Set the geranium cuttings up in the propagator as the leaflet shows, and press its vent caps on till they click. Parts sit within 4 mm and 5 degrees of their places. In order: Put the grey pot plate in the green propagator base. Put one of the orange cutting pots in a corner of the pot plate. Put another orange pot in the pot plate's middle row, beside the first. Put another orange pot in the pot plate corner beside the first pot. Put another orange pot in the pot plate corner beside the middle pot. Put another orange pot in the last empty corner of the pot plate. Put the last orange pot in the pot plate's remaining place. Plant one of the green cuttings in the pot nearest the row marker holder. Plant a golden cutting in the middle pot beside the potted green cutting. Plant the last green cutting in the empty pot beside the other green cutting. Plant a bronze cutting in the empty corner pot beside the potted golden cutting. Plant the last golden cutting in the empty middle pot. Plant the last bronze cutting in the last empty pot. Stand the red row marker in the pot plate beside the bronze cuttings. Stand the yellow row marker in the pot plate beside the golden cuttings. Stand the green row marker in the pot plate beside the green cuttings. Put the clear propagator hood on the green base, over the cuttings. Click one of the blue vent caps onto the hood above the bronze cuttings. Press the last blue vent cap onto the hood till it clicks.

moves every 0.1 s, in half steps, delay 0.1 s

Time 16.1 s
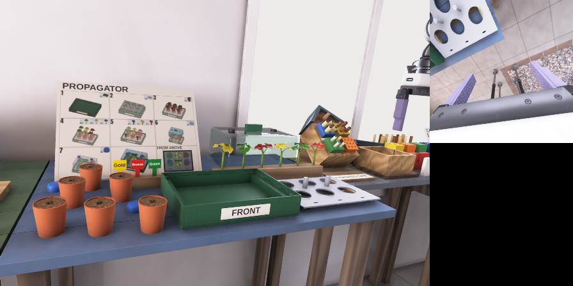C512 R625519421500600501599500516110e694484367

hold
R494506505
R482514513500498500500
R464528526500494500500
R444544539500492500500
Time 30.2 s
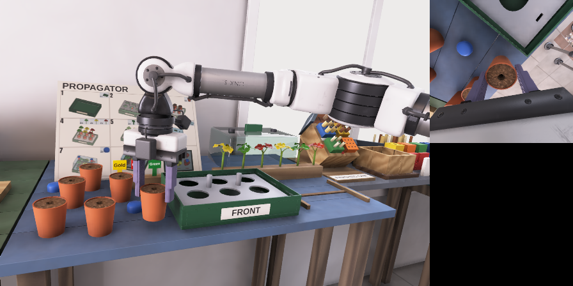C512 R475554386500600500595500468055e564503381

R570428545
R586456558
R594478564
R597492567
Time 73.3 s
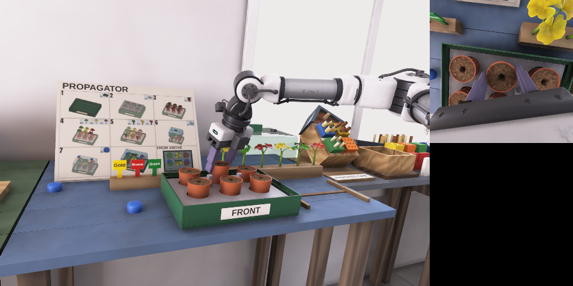C512 R507557436477594526575500567054e610500412

hold
hold
R500504500
R500510500
R500514500
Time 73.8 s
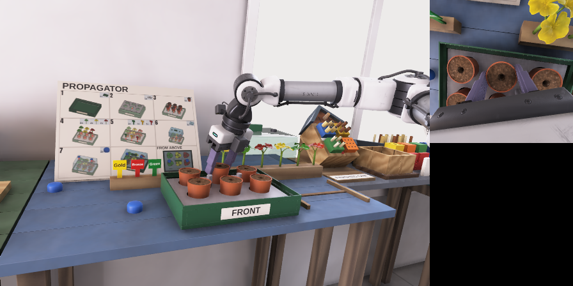C512 R507558436477594526575500567054e610500412

R501512499
R501508499
R500504500500500500513
hold
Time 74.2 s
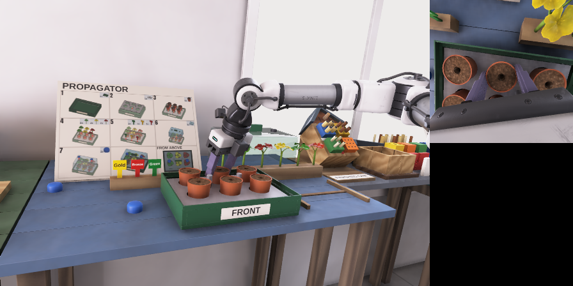C512 R507561436477594526574500567054e610501412

hold
hold
R500498500
R500486500
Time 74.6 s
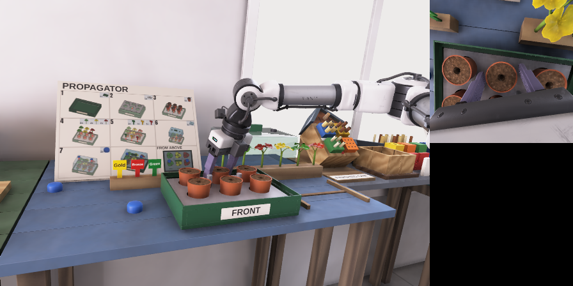C512 R507561436478594526574499567067e610502412

R501468501501500501460
R507438505505504503500
R516416509510506505500
R541418519514510509500
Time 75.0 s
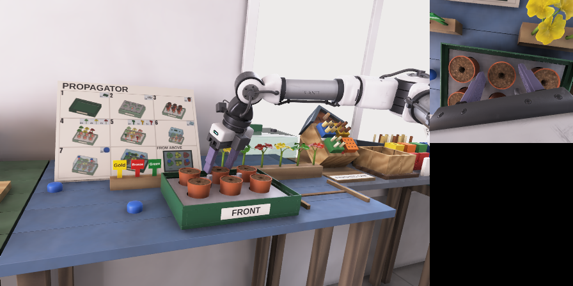C512 R507555437477593527575499566063e611499411

R569438532516512512500
R591472539516514512500e595506456
R600498540516512509500e596522452
R602514540515510508500
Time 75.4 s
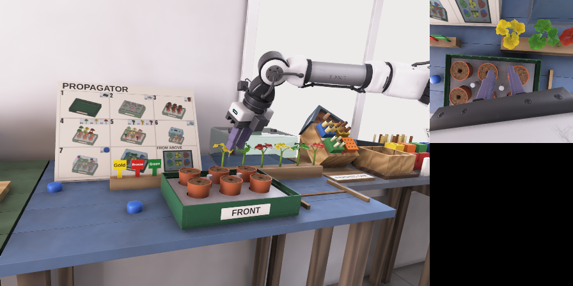C512 R522542443473587540581498559027e630496402

R602516540512510508500
R602516540512510508500
R604516542514510509500
R604516542514510509500
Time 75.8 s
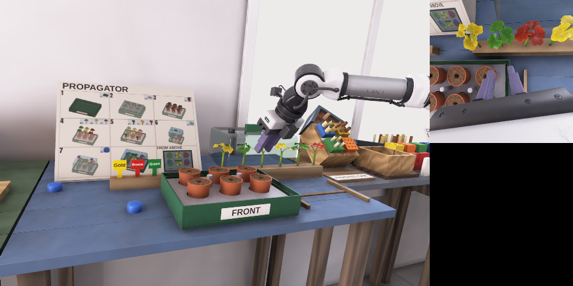C512 R543545451471582550585497553027e647502389

R604514542514510509500
R602516540515510508500e559544428
R601516541515510508500e552548429
R596520548514510509500e542554439
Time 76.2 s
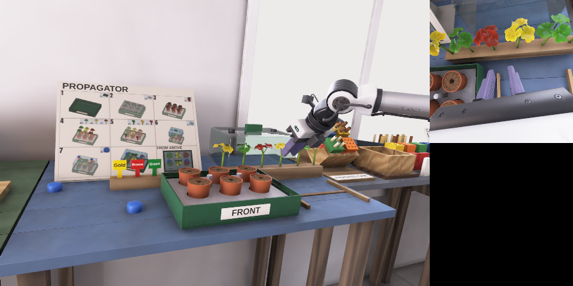C512 R564549459470574560588498547027e660511375

R589522558514510509500
R562530573516512509500
R532536581516512509500
R504532568512510508500
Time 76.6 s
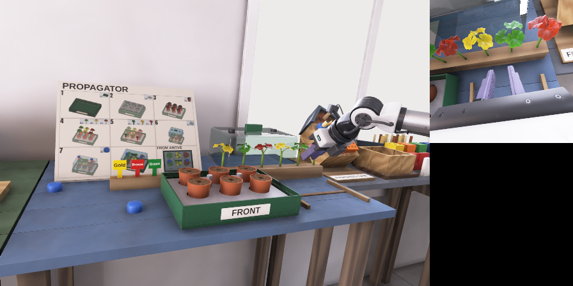C512 R579552469470567568591499542027e663519369

R493520546507506505500
R493508522
hold
hold
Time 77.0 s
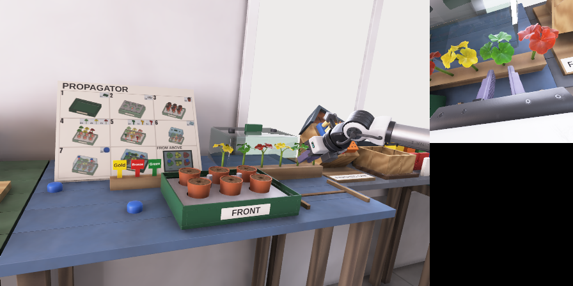C512 R579557480470562573593500537027e661525373

hold
R497504508
R495510518
R493516528
R493518531
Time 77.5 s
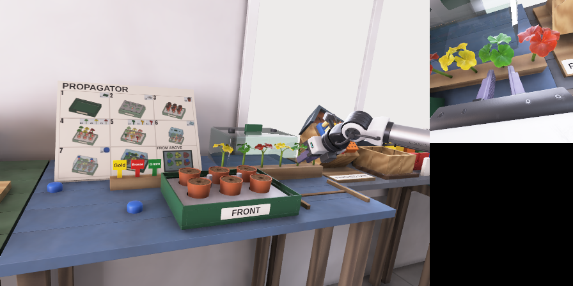C512 R579558481471562573593500537027e660526374

R491516529
R490512522501500501480
R494506514
hold
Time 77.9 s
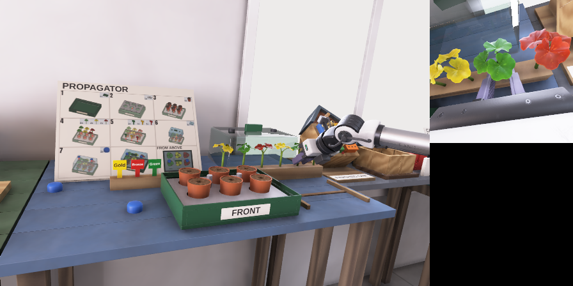C512 R577561487470561573593500538027e657528379

hold
hold
hold
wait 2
R500486500
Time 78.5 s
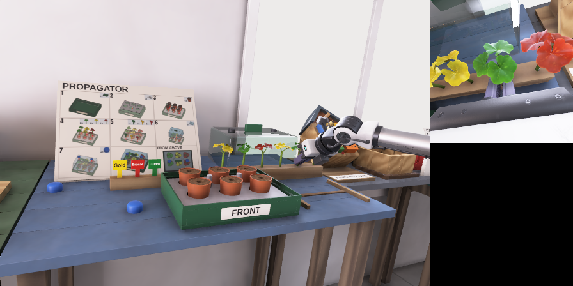C512 R577561488470561573593500537006e656528379

R500468500
R500446500e501476501
R500434500e501468501
R496416498
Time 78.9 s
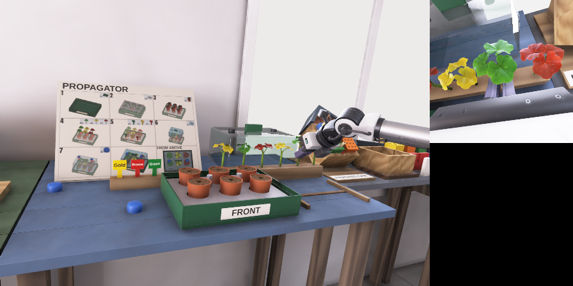C512 R577554488470561573593500537006e657525379

R490400495
R480392486
R467394478
R448408466
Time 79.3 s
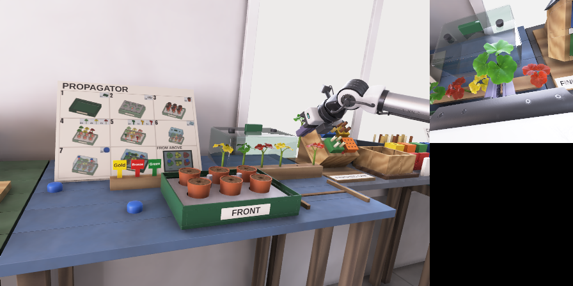C512 R574534486470561573593500537006e656513380

R433424455
R418450444
R410472438e470470527
R406494436e464476532
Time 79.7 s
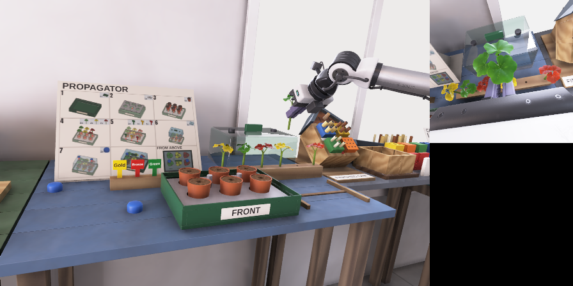C512 R557520475470561573593500537006e651501385

R403510436e461484537
R406518436e454484541
R406526436e445488546
R406528436e441486547
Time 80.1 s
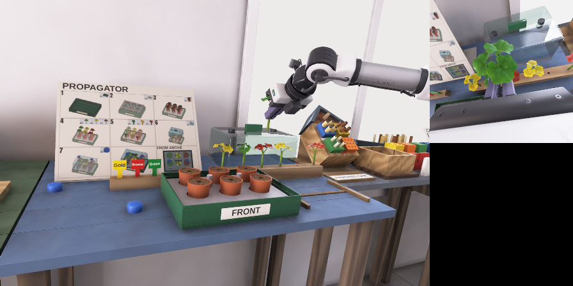C512 R538523462470561573593501537006e642498393

R406528436e432486550
R408526435e426488549
R408528435499500499500e415490552
R408528435e405490550
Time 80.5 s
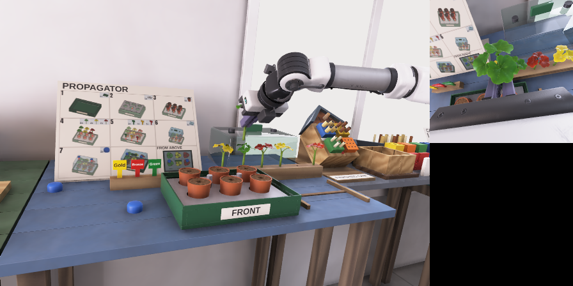C512 R522528451470561573593501537006e632496400

R406528436e399492546
R406528436e394494540
R406528436e387498536
R410530438e389500529
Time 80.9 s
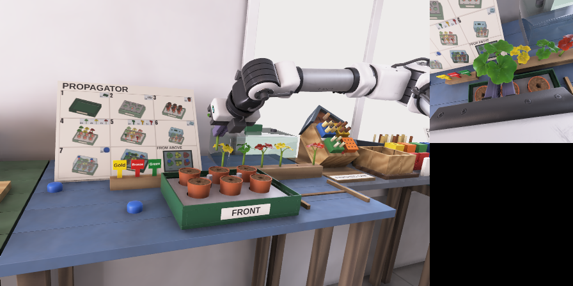C512 R503534438470561573593500537006e612494410

R420532443e397506522
R447536461e426510513
R476536482e464516508
R495524497e490514504
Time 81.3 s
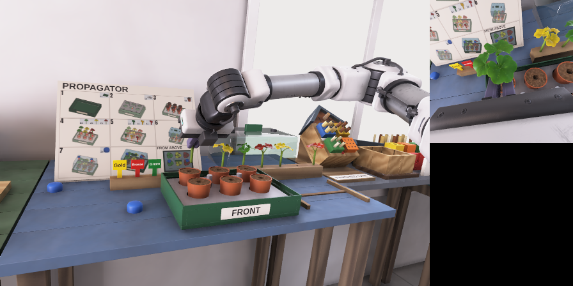C512 R489540428471561574593500537006e592495415

hold
hold
hold
R500506500
R500514500
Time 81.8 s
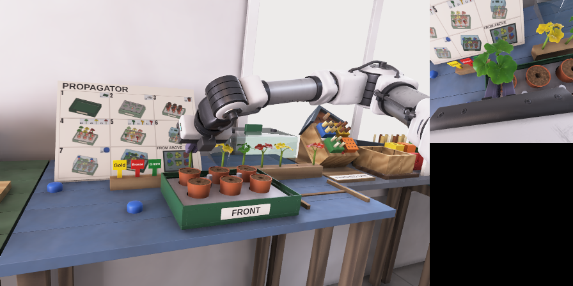C512 R488542428470561573593500537006e591496415

R500522500
R500528500
R500536500
R500540500
